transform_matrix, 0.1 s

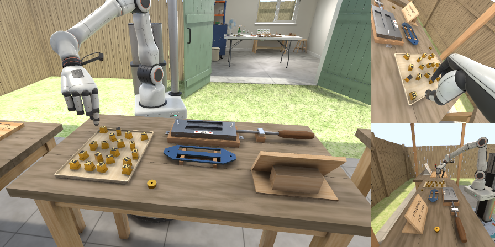R 491 -238 944, 7 1 -100, 93 36 7, 21, tips 21 37 176, 22 96 178, 9 62 106, -14 57 94, -31 55 84. Base. Camera 1246 -40 1294, -86 17 -47, 20 98 -1
matrix: -0.363 0.930 0.066 0.491 0.932 0.363 0.011 -0.238 -0.013 0.065 -0.998 0.944; gripper: 0.021; thumb: 0.021 0.037 0.176; index: 0.022 0.096 0.178; middle: 0.009 0.062 0.106; ring: -0.014 0.057 0.094; little: -0.031 0.055 0.084
base: 0.000 0.000 0.000

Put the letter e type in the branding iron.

matrix: -0.630 0.775 0.049 0.476 0.776 0.629 0.038 -0.233 -0.001 0.062 -0.998 0.939; thumb: 0.021 0.037 0.177; index: 0.021 0.097 0.178; middle: 0.009 0.061 0.106; little: -0.030 0.055 0.084
